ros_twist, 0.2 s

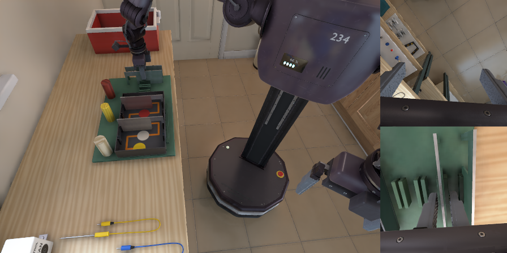R 170 -597 885, 0 0 -100, -79 -61 0, 17. L 451 149 1107, 0 0 -100, 0 100 0, 110. Base. Camera 690 -22 1500, -50 -31 -80, -54 84 1

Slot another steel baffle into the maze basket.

right_twist: {linear: {x: 0.000, y: 0.000, z: 0.000}, angular: {x: 0.00, y: 0.00, z: 0.00}}
right_gripper: {position: 0.003}
left_twist: {linear: {x: 0.000, y: 0.000, z: 0.000}, angular: {x: 0.00, y: 0.00, z: 0.00}}
left_gripper: {position: 0.110}
cmd_vel: {linear: {x: 0.000, y: 0.000}, angular: {z: 0.00}}
